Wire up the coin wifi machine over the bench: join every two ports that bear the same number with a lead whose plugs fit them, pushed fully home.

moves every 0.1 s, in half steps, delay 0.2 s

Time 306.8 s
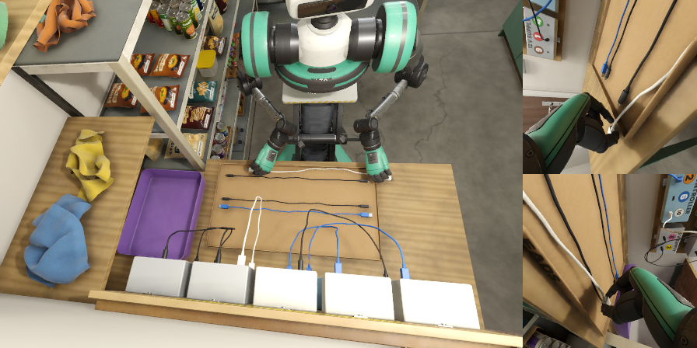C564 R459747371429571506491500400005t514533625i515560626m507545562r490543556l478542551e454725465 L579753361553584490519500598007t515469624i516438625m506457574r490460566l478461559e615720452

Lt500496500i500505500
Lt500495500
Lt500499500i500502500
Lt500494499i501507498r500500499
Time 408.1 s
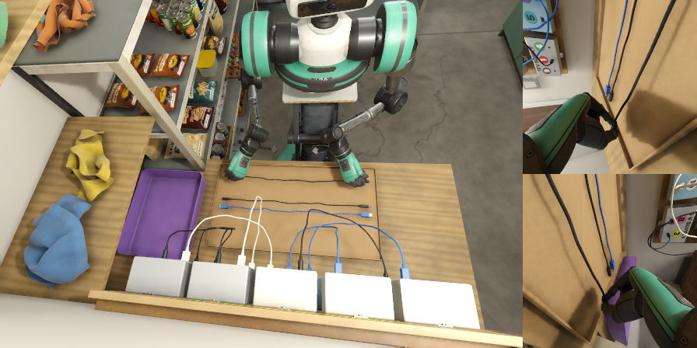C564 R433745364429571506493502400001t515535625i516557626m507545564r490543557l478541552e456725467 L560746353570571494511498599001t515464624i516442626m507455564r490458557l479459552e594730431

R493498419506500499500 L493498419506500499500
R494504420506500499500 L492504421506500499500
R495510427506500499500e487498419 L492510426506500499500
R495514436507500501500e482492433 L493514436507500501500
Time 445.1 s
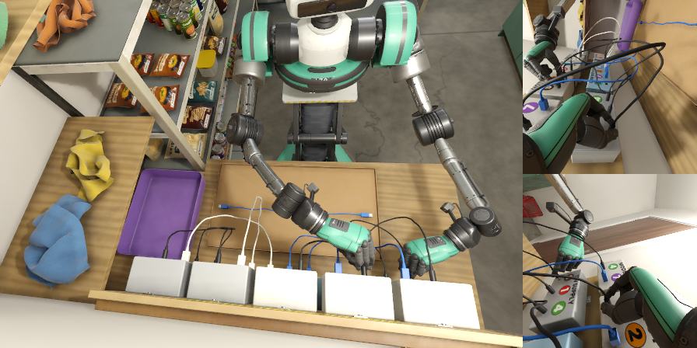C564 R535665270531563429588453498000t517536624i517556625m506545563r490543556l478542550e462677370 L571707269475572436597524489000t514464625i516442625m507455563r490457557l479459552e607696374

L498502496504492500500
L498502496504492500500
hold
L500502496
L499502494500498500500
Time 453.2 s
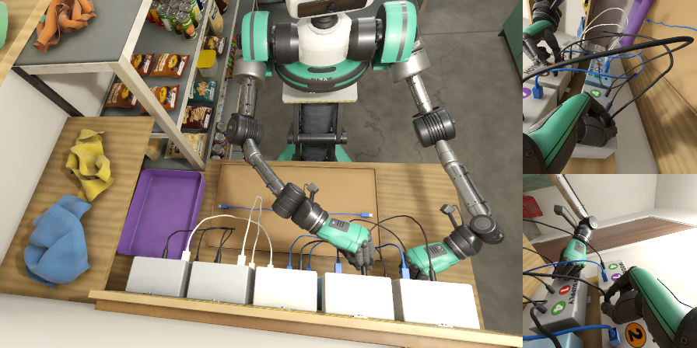C564 R535665270531563429588453498000t517536624i517556625m506545563r490543556l478542550e462677370 L571708266479582446597524499000t515460624i516446625m506457572r490460563l479461557e604690369

Lr500500497l501500498
L499504498t500496499m500500497r500500497l500500498
Lt500499500i500501500m500500504r500500504l500500503
Lt500496499i500504499m500500502r500500502l500500501
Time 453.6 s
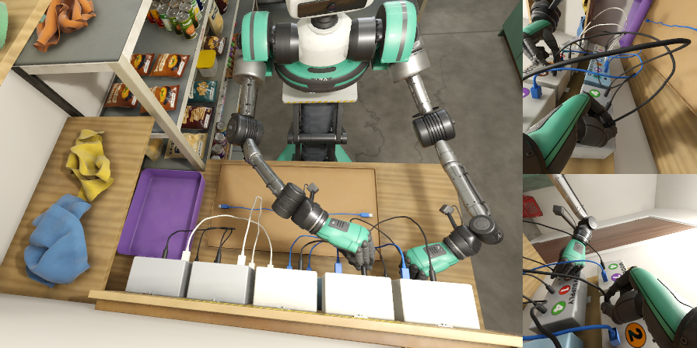C564 R535665270531563429588453497000t517536624i517556625m506545563r490543556l478542550e462677370 L571709266479582446597524499000t515459624i517447625m506457569r490460561l479460556e604690370

L501500497i500505498m500499500r500499499l500500499
Lm500500497r500500497
Lt501495498m500500497r500500497
Lm500500497r500499498l501499498
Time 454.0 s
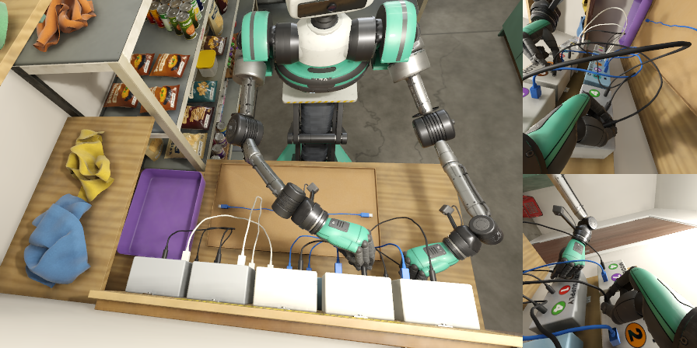C564 R535665270531563429588453498000t517536624i517556625m506545563r490543556l478542550e462677370 L571709266479582446597524499000t515459624i517448625m506456570r490459562l478460556e604690370

Lr500499498
Lm500499498
hold
Lr500499499
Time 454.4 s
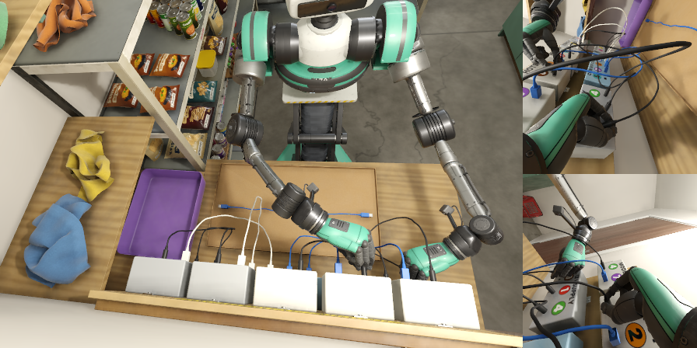C564 R535665270531563429588453498000t517536624i517556625m506545563r490543556l478542550e462677370 L571709266479582446597524499000t515459623i517448625m506456567r490458559l479459553e604690370

hold
hold
hold
hold
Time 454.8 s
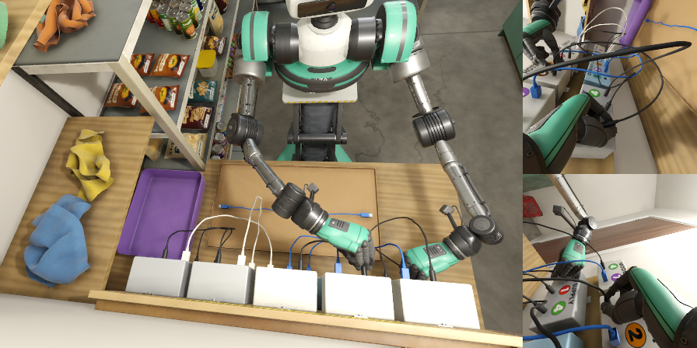C564 R535665270531563429588453498000t517536624i517556625m506545563r490543556l478542550e462677370 L571709266479582446597524499000t515459623i517448625m506455566r490458558l479459553e604690370

Li501505499m500500499l500500499
Lt501493498i501507498r500500499
Lm500500498r500500498l500499499
Lt501491497i502509496m500500498l500499499
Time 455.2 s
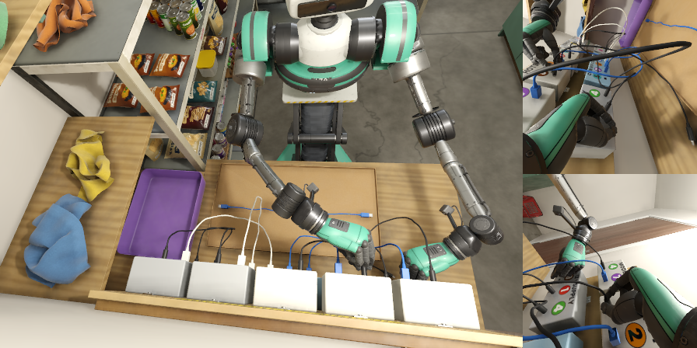C564 R535665270531563429588453497000t517536624i517556625m506545563r490543556l478542550e462677370 L571709266479582446597524499000t515459623i517448625m506455565r490458558l479459553e604690370

Lt501490497i502510496r499499499l500499499
Lt501489496i502511495r499499499
Lt500498499i500502499m500499498r500499498l500499498
Lt500499499i500501499m500500501r500500501l501501500
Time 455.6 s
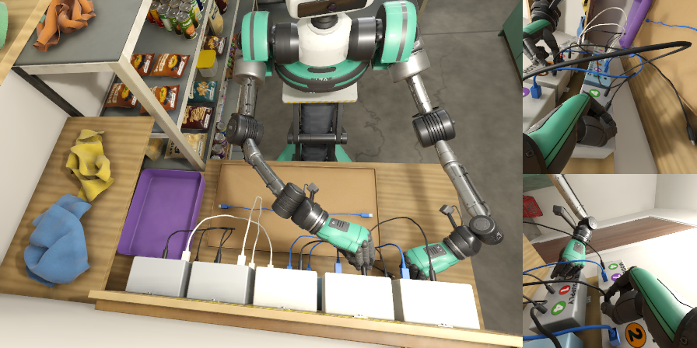C564 R535665270531563429588453497000t517536624i517556625m506545563r490543556l478542550e462677370 L571709266479582446597524499000t515458624i517448625m506455563r490457557l478458551e604690370

Rt499520493i502482492l501500501 Li500501500m500501503r500501502l501501502
Rt500530486i504472485 Lm500501504r500501503l501502503
R498500492t501532485i505470484 Lm500501503r500501503l500501503
R498500487 Lm500500502
R496500482
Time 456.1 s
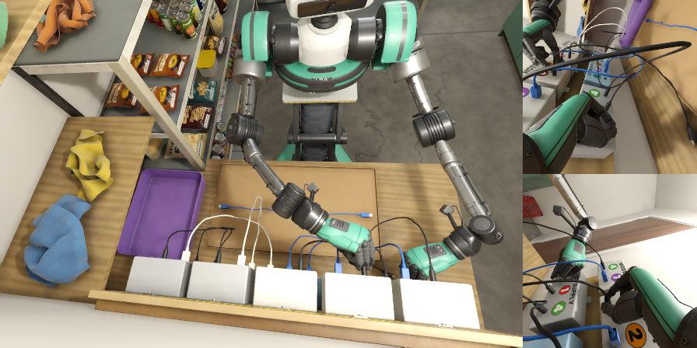C564 R535665270531564429588453498000t516537624i517556625m506545563r490543556l478542551e462677370 L571709266479582446597524499000t515459623i517447625m506456566r490458558l479459553e604690370

R494502479i506470483 Lm500500501
R492504475
Rt502524488i505476486
R496496496
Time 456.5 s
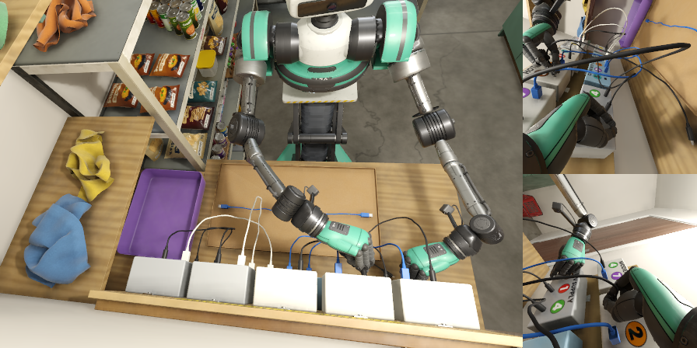C564 R535666267531564429588453497000t517544622i517549623m506545563r490543556l478542551e463676369 L571709266479582446597524499000t515459623i517447625m506456568r490458560l478460554e604690370

R497492508 Lt500497500i500503499
R499490516t503525487i506474485
Lt501497500
Ri506473484 Lt501497499
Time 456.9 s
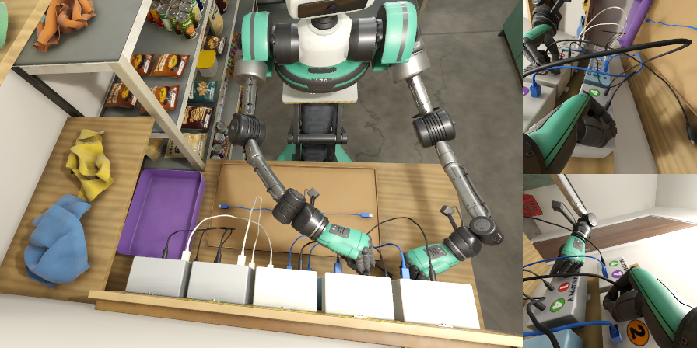C564 R535666267531564429589454497000t516543622i517551624m506545563r490543556l478542551e464675369 L571709266479582446597524499000t515459624i517447625m506456568r490458560l478460554e604690369

R500496504i506472484
Lt501497499i501503499
Rt503526486
hold
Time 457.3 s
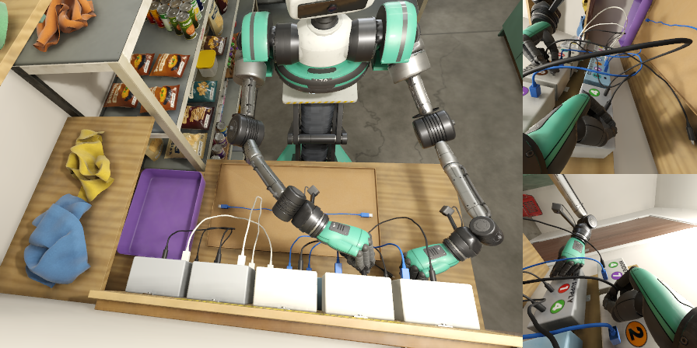C564 R535666268531563429588453497000t516543622i517551624m506545563r490543556l478542551e463676370 L571709266479582446597524499000t515459624i516447625m506456568r490458560l478460554e604690369

hold
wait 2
R498498501
R500500500
R500500500
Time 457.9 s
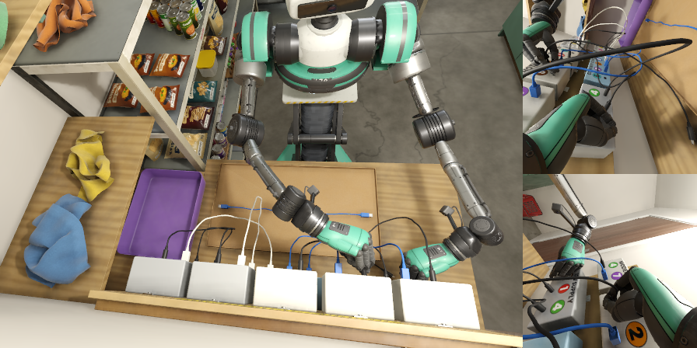C564 R535666268531563429588453497000t516543622i517551624m506545563r490543556l478542551e463676370 L571709266479582446597524499000t515459624i517447625m506456568r490458560l478460554e604690370

R500502500
R501504497
R501504497t502524489i505475486l500500499
Rt502518492i504480490
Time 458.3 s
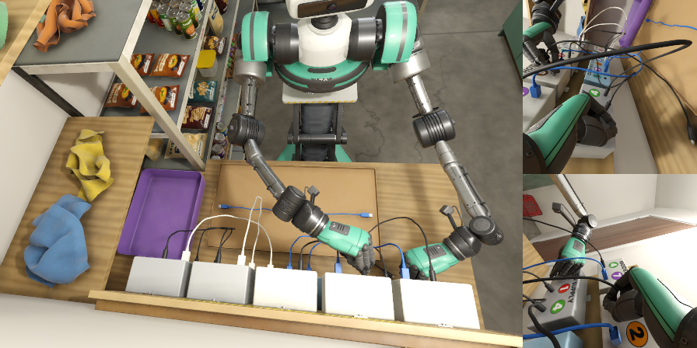C564 R535666268531563429588453497000t516544622i517550624m506545563r490543556l478542551e463676370 L571709266479582446597524499000t515459624i517447625m506456568r490458560l478460554e604690370

Rt501511496i503486494m500500499r500500499
Rt501510497i502488495
hold
Rt501514495i499484493
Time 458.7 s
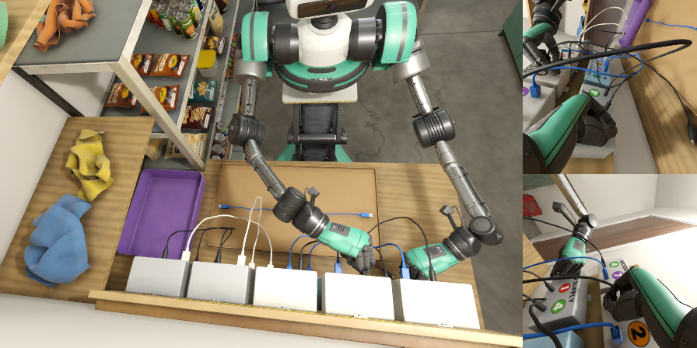C564 R535666268531563429588453497000t516543623i521551625m506545562r490543556l478542550e463676370 L571709266479582446597524499000t515459624i517447625m506456568r490458560l478460554e604690370

Rt501512495i501486494
Ri503486494
Rt501510496i502488495
R500500500t501508497i501490496
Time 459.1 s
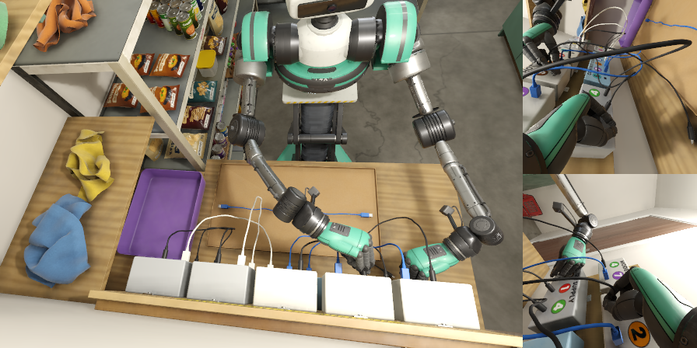C564 R535666268531563429588453497000t515542623i517551625m506545562r490543555l478542550e464676370 L571709266479582446597524499000t515459624i517447625m506456568r490458560l478460554e604690370

R500502500t500507498i499492497
R502502499m500500501
R501502497t501505498i501493497
Rt501505498l500500501
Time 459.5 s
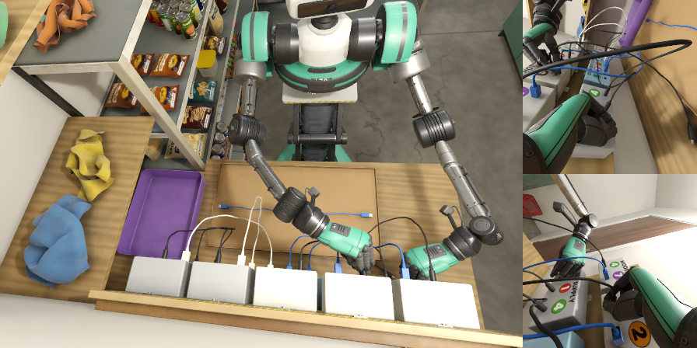C564 R535667268531563429588453497000t515542623i517552625m506545562r490543555l478542550e464676370 L571709266479582446597524499000t515459624i517447625m506456568r490458560l478460554e604690370

Ri501493498r500500501
Rt501505499i501494498m500500501l501500501
Rl501500501
Rr500499501
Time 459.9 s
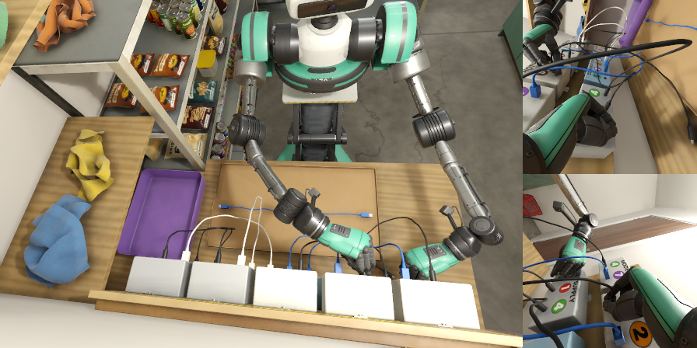C564 R535667267531563429588453497000t515541623i517552625m506545563r490543556l478542551e464676370 L571709266479582446597524499000t515459624i517447625m506456568r490458560l478460554e604690370

Ri501495498m500500501
R500500500
hold
R502502499l500499501
R504502498
Rr500500501
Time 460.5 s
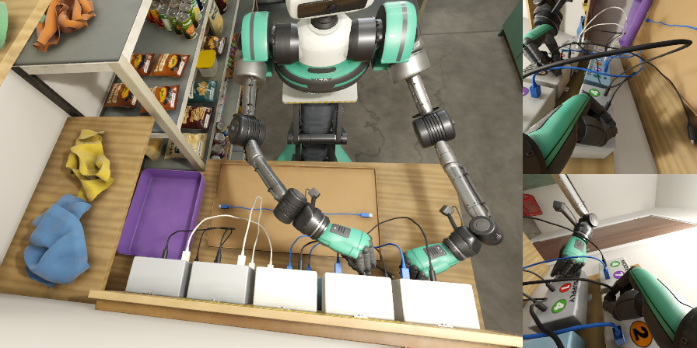C564 R535667267531563429588453497000t515541624i517552625m506545564r490542557l478542552e464676370 L571709266479582446597524499000t515459624i517447625m506456568r490458560l478460554e604690370

R503500501
Rm500499501
hold
R500500500
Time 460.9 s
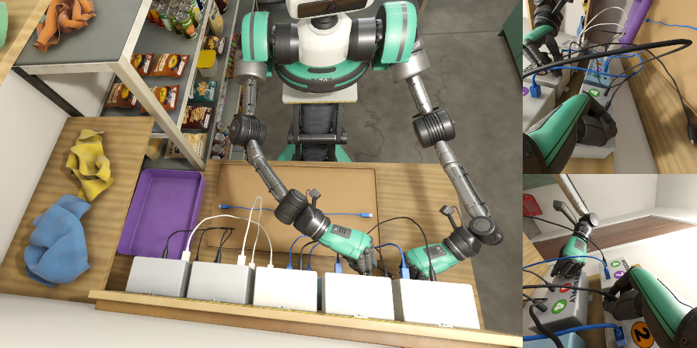C564 R536668267531563429588453497000t515541624i517552625m506545564r490542558l478541553e465676369 L571709266479582446597524499000t515459624i517447625m506456568r490458560l478460554e604690370

hold
hold
hold
hold
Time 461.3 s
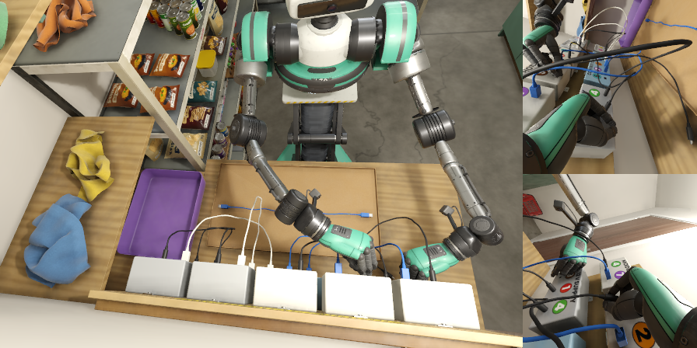C564 R536668267531563429588453497000t515541624i517552625m506544565r490542558l478541553e465676369 L571709266479582446597524499000t515459624i517447625m506456568r490458560l478460554e604690370

R501496506
R502492513502502499500
R502488521504506500500
R501484529505508502500
